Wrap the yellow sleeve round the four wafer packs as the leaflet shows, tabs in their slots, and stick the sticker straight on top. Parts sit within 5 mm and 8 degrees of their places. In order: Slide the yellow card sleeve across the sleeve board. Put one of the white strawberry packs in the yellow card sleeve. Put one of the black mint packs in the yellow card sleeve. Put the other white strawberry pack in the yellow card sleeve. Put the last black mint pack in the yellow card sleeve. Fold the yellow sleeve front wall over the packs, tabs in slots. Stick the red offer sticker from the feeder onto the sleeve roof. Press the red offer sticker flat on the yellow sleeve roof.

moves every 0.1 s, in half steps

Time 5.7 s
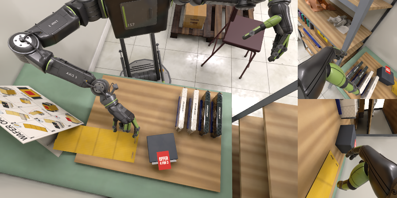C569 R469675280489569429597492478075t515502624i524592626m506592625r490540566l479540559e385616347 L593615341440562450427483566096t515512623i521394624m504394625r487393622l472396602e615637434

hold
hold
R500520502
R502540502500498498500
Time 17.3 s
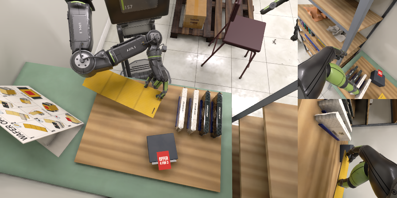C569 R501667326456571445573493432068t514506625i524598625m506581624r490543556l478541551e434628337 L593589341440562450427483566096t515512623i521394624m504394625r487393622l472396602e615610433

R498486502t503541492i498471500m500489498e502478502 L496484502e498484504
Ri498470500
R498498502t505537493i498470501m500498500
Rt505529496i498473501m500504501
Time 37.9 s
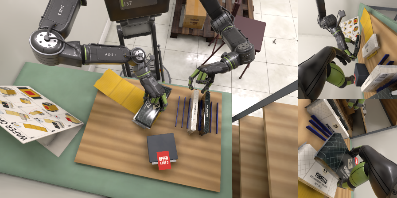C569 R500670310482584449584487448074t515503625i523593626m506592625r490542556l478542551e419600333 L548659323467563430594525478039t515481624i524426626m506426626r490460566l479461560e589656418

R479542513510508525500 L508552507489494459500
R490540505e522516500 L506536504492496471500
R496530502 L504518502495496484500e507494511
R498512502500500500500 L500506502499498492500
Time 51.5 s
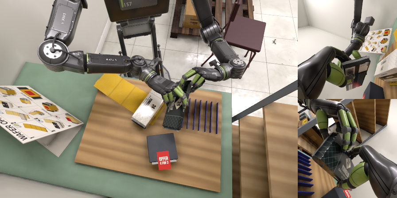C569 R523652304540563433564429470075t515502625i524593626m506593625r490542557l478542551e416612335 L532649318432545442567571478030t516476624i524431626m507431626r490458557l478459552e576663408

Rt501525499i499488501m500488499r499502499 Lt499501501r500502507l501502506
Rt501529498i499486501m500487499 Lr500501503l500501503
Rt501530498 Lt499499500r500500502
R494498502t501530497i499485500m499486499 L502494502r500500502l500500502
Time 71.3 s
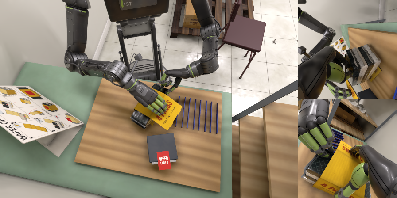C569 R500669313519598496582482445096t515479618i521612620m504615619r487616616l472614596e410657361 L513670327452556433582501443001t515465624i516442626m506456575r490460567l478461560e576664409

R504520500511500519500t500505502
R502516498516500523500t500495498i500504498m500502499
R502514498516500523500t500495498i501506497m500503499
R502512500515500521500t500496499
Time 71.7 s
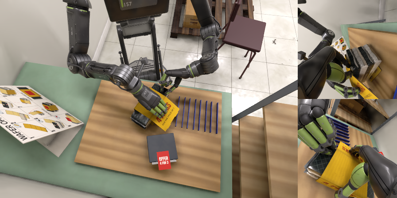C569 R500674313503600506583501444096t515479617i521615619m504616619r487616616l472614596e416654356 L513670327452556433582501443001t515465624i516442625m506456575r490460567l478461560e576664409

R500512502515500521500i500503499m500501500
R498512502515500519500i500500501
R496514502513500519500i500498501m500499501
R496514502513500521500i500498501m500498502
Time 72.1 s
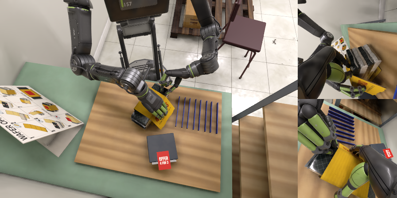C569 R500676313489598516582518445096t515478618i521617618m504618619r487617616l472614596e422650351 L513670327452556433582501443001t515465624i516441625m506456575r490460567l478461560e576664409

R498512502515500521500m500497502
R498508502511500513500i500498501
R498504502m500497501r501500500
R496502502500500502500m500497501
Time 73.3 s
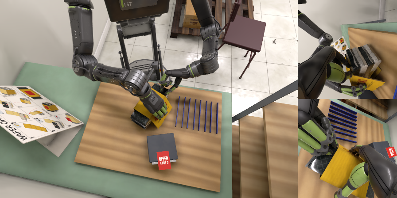C569 R499675314483596520580526446096t515478618i521615618m504617620r487616616l472614596e425648349 L513670327452556433582501443001t515465624i516441626m506456575r490460567l478461560e576664409

R496498504
hold
Rt500507504i501500500m500497501r500492505l500492506
Rt500511506i501501500m500499501r500488506l500489508
Rt500511505m500499500r500499500l501490507
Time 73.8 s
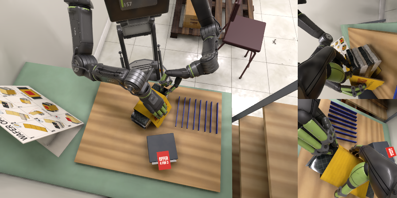C569 R499675314482596520580526446096t515483621i521616618m504616620r487613619l471607601e425648349 L513670327452556433582501443001t515465624i516441626m506456575r490460567l478461560e576664409

Rt500502500i500499500m500499500r500497501l501496503
Rt500507501i500496501m500497500l500504497
Rt500506501m500496501r500497501
Rr500496501
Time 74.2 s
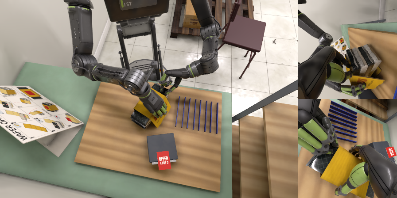C569 R499675314482596520580526446096t515486621i521613619m504615620r487614618l472604602e425648349 L513670327452556433582501443001t515465624i516442626m506456575r490460567l478461560e576664409

hold
Rt500506502i500498501
Rt500507502m500497501r501498501
Rt500508502i500498501
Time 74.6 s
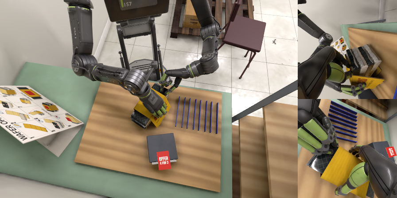C569 R499675314482596520580526446096t515486621i521613619m504614620r487613618l472604602e425648349 L513670327452556433582501443001t515465624i516442626m506456575r490460567l478461560e576664409

Rt500509502i500497501m500497501r500497501
Rt500510502m500496501r500496501
Rt499510502i500496501
Ri500496502m500496501
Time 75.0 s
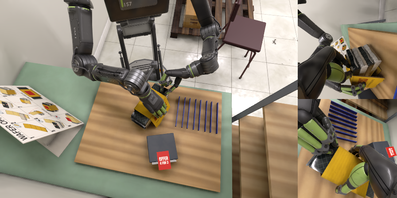C569 R499675314482596520580526446096t515490622i521611620m504613621r488612618l472604602e425648349 L513670327452556433582501443001t515465624i516442626m506456575r490460567l478461560e576664409

hold
Rt500507502
Rm500497501
hold
R498500500498500498500t500508502m500497501
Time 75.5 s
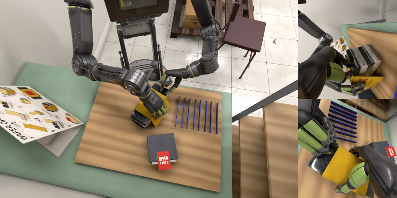C569 R499675314482596520580526446096t515490623i521611620m504612621r488611619l472605602e425648349 L513670327452556433582501443001t515465624i516442626m506456575r490460567l478461560e576664409

R498498500496500494500l500502499
R498496502495500492500
R498496502493500491500m500497501 Li501501500
R498496502493500491500
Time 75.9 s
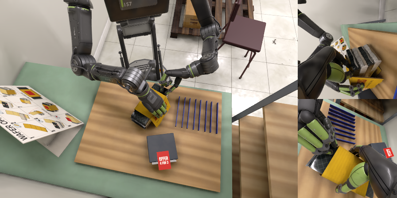C569 R499674313487598517581520445096t515491623i521611621m504612621r488611619l472606601e423649350 L513670327452556433582501443001t515465624i516442626m506456575r490460567l478461560e576664409

R498498502496500494500r499498501
Rm500496501
hold
Rr500497501
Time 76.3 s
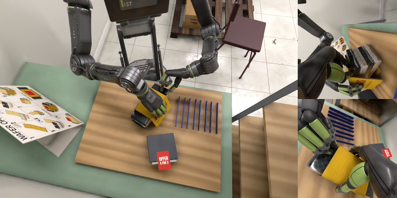C569 R499674314490598515582517445096t515491623i521610621m504611622r487611619l472606601e422650351 L513670327452556433582501443001t515465624i516442626m506456575r490460567l478461560e576664409

hold
hold
hold
Rt500512502i500496501r500497501
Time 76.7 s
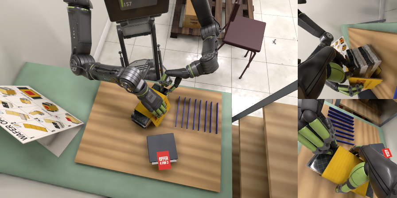C569 R499674314490598515582517445096t515491623i521610621m504611622r487610619l472606601e422650351 L513670327452556433582501443001t515465624i516442626m506456575r490460567l478461560e576664409

Rt500513503m500496501
hold
Rt499513503i500493503m500491503r500497501l500498501
R500502500t499517504i500490505m500491504l500495503
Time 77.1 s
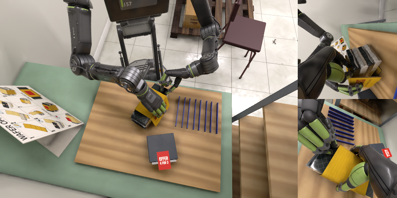C569 R499674314489598515581517445096t515493624i521608622m504609623r487608620l472606601e422650351 L513670327452556433582501443001t515465624i516442626m506456575r490460567l478461560e576664409

Ri500491504m500492503
Rt500518503m500495501r500494502
Ri500497501l500501499 Li500499500
Rm500498500l499500500 Li500498500
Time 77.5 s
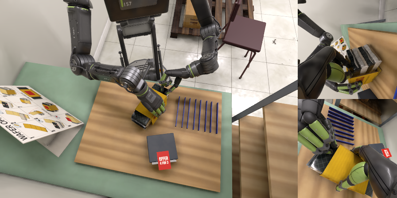C569 R499673314489598515581518445094t515494625i521603625m504604625r487603622l472603603e422649351 L513670327452556432582501443000t515465624i516443625m506456575r490460567l478461560e576664409

Rm500499500
Rl499500500
Rr500498501l500499500 Li500497501
R500506502500500500500t499514502i499499500
R500506502502500502500t499512502 Li500496501
R500508502502500504500m500499500l500504498
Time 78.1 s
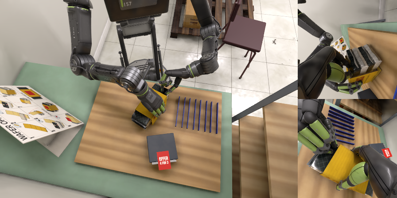C569 R499674314488598516581519445093t515496625i521604624m504604625r487603622l472603603e422649351 L513670326453556432582501443000t515465624i516443625m506456575r490460567l478461560e576664409

R498508502502500504500t500511502i500499500
R498506502502500502500t500510502 Li500496501
Ri500500501
Rm500499500l500499500
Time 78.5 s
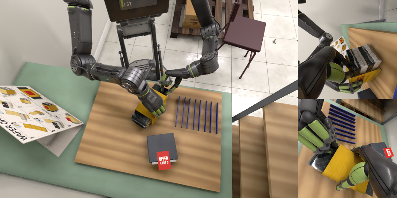C569 R499674314486597518581522445094t515495625i521604624m504604625r487603622l472607601e423649350 L513670326453556432582501443001t515465624i516442625m506456575r490460567l478461560e576664409

Rt500510502i500499500m499500500 Lt501498500i500498501
Rl500501500 Lt501494498i501504499m500500498r500500498l500500499
Rt500511502r500498500 Lt501489497i501509497m500500497r500500497l501500497
Rt500511502i500498500m500499500r500499500 Lt501491497m500500497
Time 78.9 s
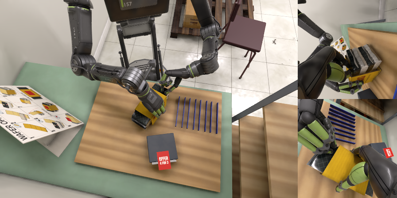C569 R499674314486597518581522445096t515492624i521606624m503605625r487603622l472607600e423649350 L513670327452556433582501443000t515459623i516443625m506456573r490460565l479461559e576664409

Rl500499501 Lt500505502i500498501m500501500r500500499l501500500
Lm500500502r500500502l500500502
Li499496502
Rt500512503l500498501
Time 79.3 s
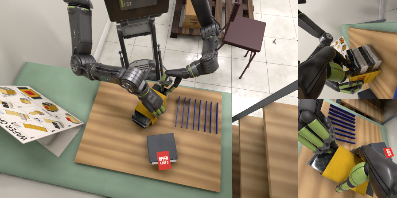C569 R499674314486597518581522445096t515492624i521606624m503604625r487603622l472606601e423649350 L513670327452556432582501443000t515463624i516443625m506456574r490460565l479461559e576664409

R498502502500500500500t500514503m501499501r501498501 Li500496501m500500501
R498504502502500502500t500515503 Lt500502500
R498506502504500504500l500501499
R498506502504500506500m500498500r500499500l500502499 Li499496501
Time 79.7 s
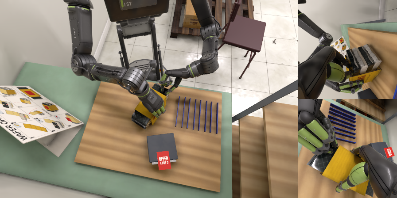C569 R499674314484597519580524445096t514492624i521606624m504604626r488603623l472605602e424648350 L513670327453556432582501443000t515465624i516443625m506456574r490460566l479461559e576664409

hold
R496506504502500502500
Rt501514503l500498501 L498508502t500499500
Li499496501
hold
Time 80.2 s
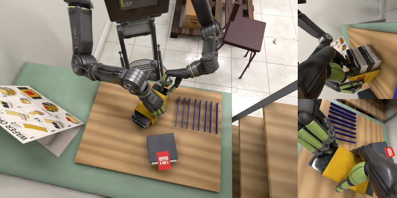C569 R499674314483597520580525446096t514492624i521606624m504604625r487604622l472605602e425648349 L514670326452556432582501443001t515465625i516442626m506456574r490460566l479461559e576664409

Rt501514503l500501499
hold
Rt501519504i500497501m499496501r500497501l500502499
R496508504504500504500t501520504
hold
R494510504504500504500m500495501l500499501
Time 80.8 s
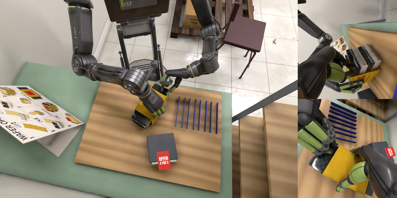C569 R499674314482596520580526446096t514493624i521606624m504605625r487604622l472607601e425647349 L514670326453556432582501443001t515465625i516442626m506456574r490460566l479461559e576664409

hold
hold
Rt501518503i500495501m500494501r500496501l500498501
Li499496500
hold
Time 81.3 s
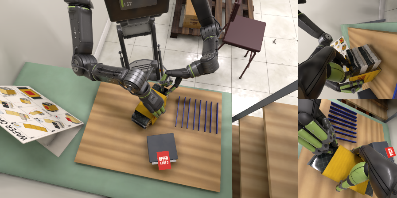C569 R499674314482596521580526446096t515493625i521606624m504605626r487604622l472604602e425647349 L514670326453556432582501443001t515465625i516441625m506456575r490460566l479461559e576664409

Rr500496501l500501499
hold
Rt501525503i500494502m499492501r500495501l500502499
Rt502529503i500492502m499491501
Rr500494501
R494508506502500504500m500491501l500499501 Li499497502
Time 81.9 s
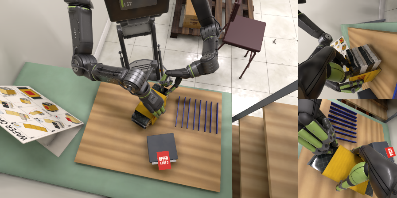C569 R499674314482596521580526446095t515494625i521606624m503603626r487603622l472606601e425647349 L514670326453556432582501443001t515465625i516441625m506456575r490460566l479461559e576664409

Rl500498501
R494508506
Li500497501
hold
Rt501529503m500493501r500495501l500501499 Li500497500
hold
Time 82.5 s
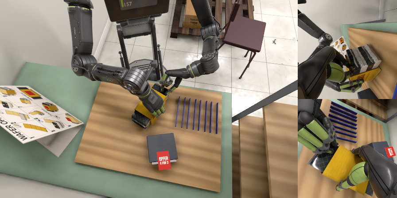C569 R499674314482596520580527446095t515494625i521606624m504603626r487602622l472605601e425647349 L514670326452556432582501443001t515465625i516441626m506456575r490460566l479461559e576664409

hold
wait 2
R494510504t502537501i499490502m500490501r500493501
Rt502539501i499489502
Ri500488503m500490501 Li500498501
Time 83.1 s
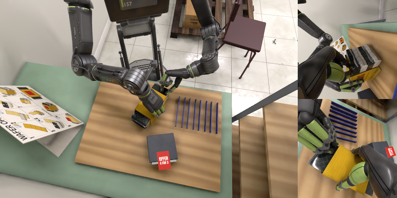C569 R499674314482596521580527446093t515495625i521606624m504601626r487601623l472605601e425647349 L514670326452556432582501443001t515465625i516441626m506456575r490460566l479461559e576664409

R494510504504502504500t501539501i500488503
Li500499500
R494510506504500504500
R494510506504500506500
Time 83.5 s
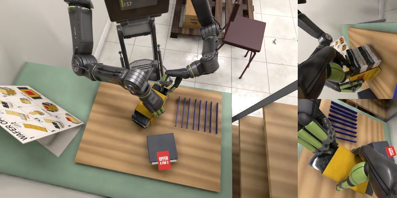C569 R499674314481596522580528446093t515495625i521605624m504601626r487601623l472605601e425647349 L514670326452556432582501443001t515464625i516441625m506456575r490460566l479461559e576664409

hold
Rr501493502
R492512505
Li500500501
Rt502538501r500494501
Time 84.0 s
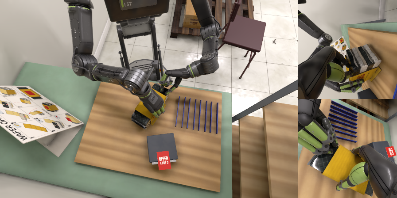C569 R499674314481596521579528446093t515495625i521606624m504601626r487601623l472605601e425647349 L514670326452556432582501443001t515465625i516441626m506456575r490460566l479461559e576664409

hold
Rt502534502i500491502r500495501
Rt501525502i500495501m500494501r500497501 Li500499500
R494510504t501519503i500496501m500496501r500498500l500501500
Rt501515503i500497501m500498501r500499500
R494510504502500504500t501512502i500498500m500499500r501500500 Li500500499
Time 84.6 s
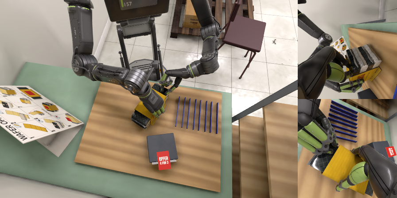C569 R499674314480596521579528446096t515493625i521606624m504602626r487602623l472607601e426647349 L514670327452556432582501443001t515465625i516441626m506456575r490460566l479461559e576664409

Rt501511502m500499500l500499501
Rt501510503i500499500m500499500r500501500
R496510504t501510503m500500499l500498501
Rt500509503 Lt501500500
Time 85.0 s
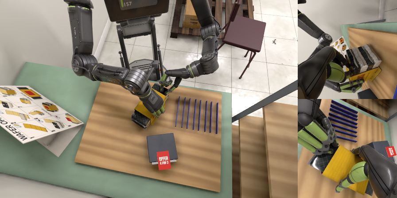C569 R498674314480596521579529446096t515491624i521605624m504603626r487603623l472604602e426647349 L513670327452556432582501443001t514464625i516441625m506456575r490460566l479461559e576664409

Rr500501499l500499501
Rm500500501l499498501 Li500500501
Rt501510503m500501500l499497502 Lt501501500
Rt501511503i500499500r500499500l500502499
